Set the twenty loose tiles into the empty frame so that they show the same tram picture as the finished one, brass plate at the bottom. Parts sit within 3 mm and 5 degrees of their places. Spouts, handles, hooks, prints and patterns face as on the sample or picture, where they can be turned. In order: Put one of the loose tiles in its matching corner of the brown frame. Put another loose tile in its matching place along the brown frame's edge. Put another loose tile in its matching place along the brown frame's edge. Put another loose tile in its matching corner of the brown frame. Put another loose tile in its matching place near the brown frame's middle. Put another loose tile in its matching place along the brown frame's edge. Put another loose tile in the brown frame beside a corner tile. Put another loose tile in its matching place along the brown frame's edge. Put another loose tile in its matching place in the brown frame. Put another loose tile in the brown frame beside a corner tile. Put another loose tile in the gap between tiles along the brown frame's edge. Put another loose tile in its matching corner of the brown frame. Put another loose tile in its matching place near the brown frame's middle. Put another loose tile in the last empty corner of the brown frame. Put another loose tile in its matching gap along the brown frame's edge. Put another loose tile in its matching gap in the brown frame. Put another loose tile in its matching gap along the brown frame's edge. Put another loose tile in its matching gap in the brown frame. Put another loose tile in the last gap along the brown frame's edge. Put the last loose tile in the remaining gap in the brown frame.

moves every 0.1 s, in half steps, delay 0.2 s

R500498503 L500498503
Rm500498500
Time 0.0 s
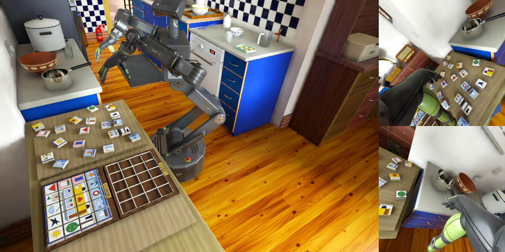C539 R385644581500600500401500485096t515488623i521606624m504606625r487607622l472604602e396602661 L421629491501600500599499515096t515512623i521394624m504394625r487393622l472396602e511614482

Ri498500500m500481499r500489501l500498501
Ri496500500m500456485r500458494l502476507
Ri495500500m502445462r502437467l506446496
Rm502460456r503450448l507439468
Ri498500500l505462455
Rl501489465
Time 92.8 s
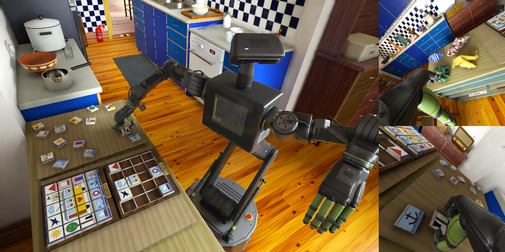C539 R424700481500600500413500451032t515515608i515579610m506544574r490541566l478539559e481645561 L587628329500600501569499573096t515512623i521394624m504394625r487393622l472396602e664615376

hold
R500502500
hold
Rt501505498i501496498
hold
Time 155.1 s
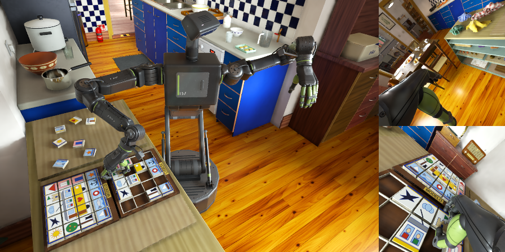C539 R433700406499600500413500450027t517518607i516577608m507545562r490543556l478542551e396630463 L624629461500600501490499600096t515512623i521394624m504394625r487393622l472396602e638615550

Rt499497502
Rm500499502r500500502l500499501
Rm500499506r500500504l500499504
Ri500499500r500499503l500499503
Rm500500506r500497504l501498503
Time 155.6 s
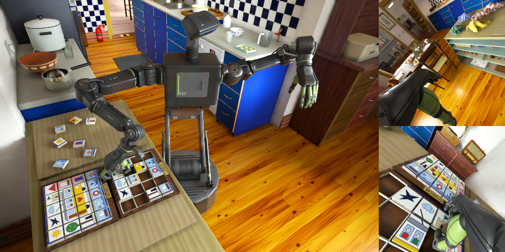C539 R433700406499600500413500450033t516514609i515580610m507544565r490542558l478541552e396630463 L624629461500600501490499600096t515512623i521394624m504394625r487393622l472396602e638615550

Rt500500499m500500505r500498504l501498503
Rm500500505l501499503
Rr500500502l501499502
R500498500r500500502l500500502
R500490500
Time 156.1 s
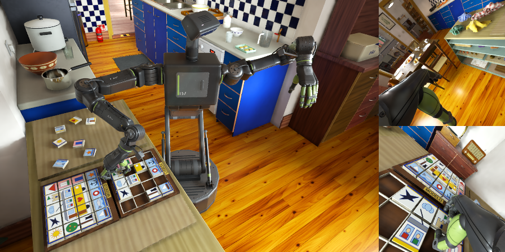C539 R433700406499600500413500450032t516515609i515580610m507544573r490539563l479539557e396630463 L624629461500600501490499600096t515512623i521394624m504394625r487393622l472396602e638615550

R496480502
R483470513500504500500m500500501r500501501l500500501
R468466526500510500500
R448468544500516500500r500501501
R431476556500520500500
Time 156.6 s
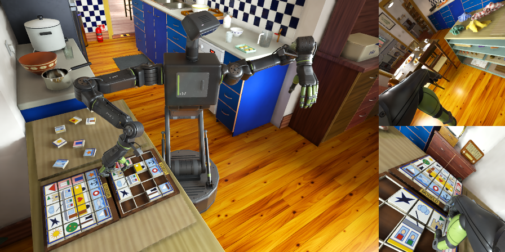C539 R430694408499600500412499453032t516515609i515580610m507544574r490540565l478539559e393628467 L624629461500600501490499600096t515512623i521394624m504394625r487393622l472396602e638615550

R424486563500520500500
R423494565500522500500
R423500565501522498500
R422504562501522498500
R422510562500522500500
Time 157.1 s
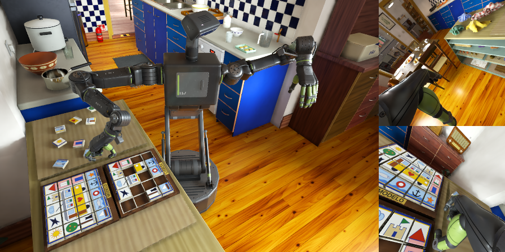C539 R410691424500600500404500471032t516514609i515580610m507544574r490540566l478539559e381631486 L623629461500600501490499600096t515512623i521394624m504394625r487393622l472396602e638615550

R426516560502520501500
R438522551502518501500
R453526537502514501500
R473524523500508500500
R488520509
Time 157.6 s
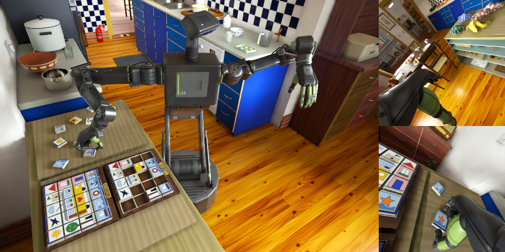C539 R393696439500600500401500487032t516515609i515580610m507544574r490540566l478539559e376635505 L623628461500600501490499600096t515512623i521394624m504394625r487393622l472396602e638615550

R496510502
hold
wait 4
R502500497
hold
hold
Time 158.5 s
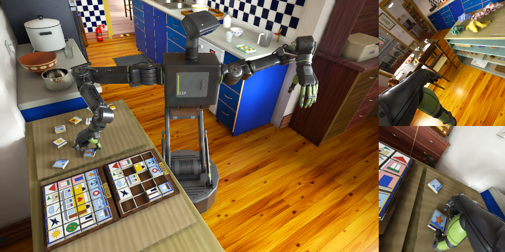C539 R391698440500600500401500489032t516515609i515580610m507544574r490540566l478539559e376635507 L623628461500600501490499600096t515512623i521394624m504394625r487393622l472396602e638615550

hold
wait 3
R500506497500502500500
R500514497
R500518500
R500516500
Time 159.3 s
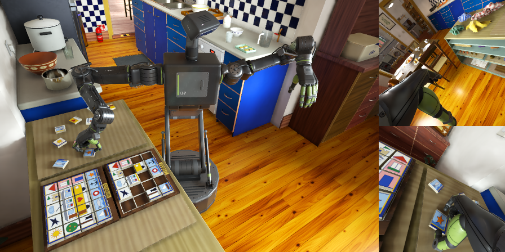C539 R391700440500600500401500489032t516515609i515580610m507544574r490540566l478539559e376635506 L623628461500600501490499600096t515512623i521394624m504394625r487393622l472396602e638615550

hold
hold
R500500500
Rt501505498i501496498
hold
Rt500504498i500496498
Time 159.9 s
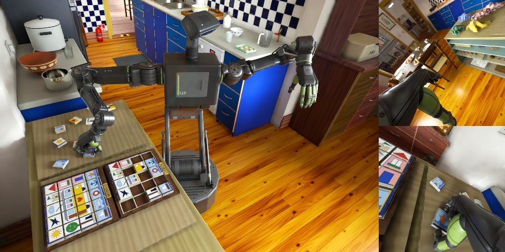C539 R391702440500600500401500489031t516515608i516578609m507544574r490540566l478539559e376635505 L623628461500600501490499600096t515512623i521394624m504394625r487393622l472396602e638615550

Rt499500500i499500500
Rt499504500i500495499m500500497r500500498l501501499
Rt500509499i501491498r500500497l501501497
Rt501510498i501490497m500500497
Rt502513496i502488495m500500497r500500497l501500497
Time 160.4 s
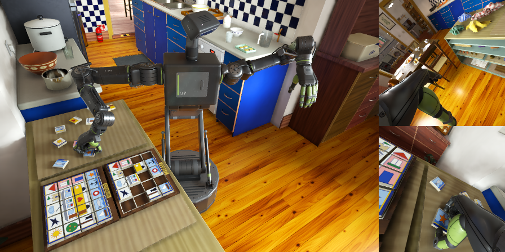C539 R391702440500600500401500489027t516518607i516576608m507544572r490540564l479539558e376635505 L623628461500600501490499600096t515512623i521394624m504394625r487393622l472396602e638615550

Rm500500497r500500497
Ri502488496m500500497l500500498
Rm500500497r500500497l500500498
R501494498m500500497l500500498
R501486498
